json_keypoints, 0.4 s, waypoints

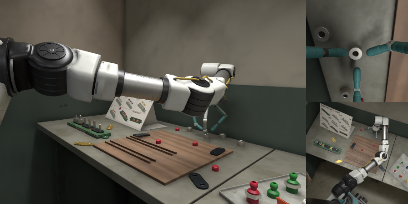R 257 -825 13, 0 0 -100, 22 98 1, 41, tips 0 -27 167, 23 13 167, -23 14 167. Base. Camera -530 -242 285, 92 -37 -13, -37 -93 2
{"arm": {"points": [256.2, -825.9, 132.6, 250.1, -855.0, 12.5, 263.2, -795.7, 12.8], "thumb": [0.0, -26.6, 167.1], "index": [23.2, 13.3, 167.3], "middle": [-23.3, 13.6, 167.4]}, "base": [0.0, 0.0, 0.000]}

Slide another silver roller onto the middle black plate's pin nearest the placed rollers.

{"arm": {"points": [254.8, -829.1, 130.9, 248.0, -859.1, 10.9, 261.6, -799.9, 10.8], "thumb": [0.0, -26.0, 167.1], "index": [23.2, 13.4, 167.2], "middle": [-22.6, 13.5, 167.3]}, "base": [0.1, -0.2, 0.000]}
